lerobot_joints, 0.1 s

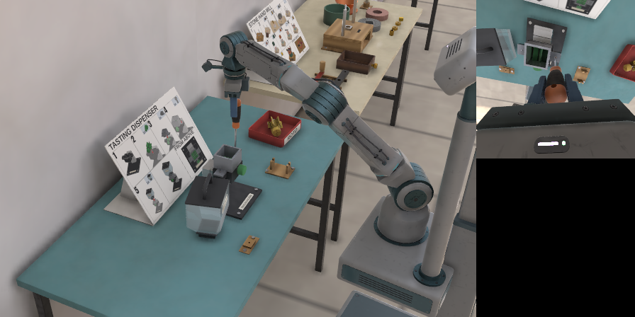R joints -36 42 -64 63 37 95 139, 630 51 1075, -2 1 -100, 41 -91 -1, 32. Torso joints 419. Base. Camera -285 1510 2092, 43 -70 -57, -85 -53 0
{"j1.pos": -36.0, "j2.pos": 42.1, "j3.pos": -63.8, "j4.pos": 62.7, "j5.pos": 37.1, "j6.pos": 95.4, "j7.pos": 139.0, "grip.pos": 29, "t1.pos": 419.2, "forward.pos": 0.0, "left.pos": 0.0, "turn_left.pos": 0.0}

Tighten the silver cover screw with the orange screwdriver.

{"j1.pos": -35.8, "j2.pos": 41.6, "j3.pos": -63.4, "j4.pos": 62.2, "j5.pos": 36.7, "j6.pos": 95.9, "j7.pos": 137.4, "grip.pos": 21, "t1.pos": 419.0, "forward.pos": 0.0, "left.pos": 0.0, "turn_left.pos": 0.0}
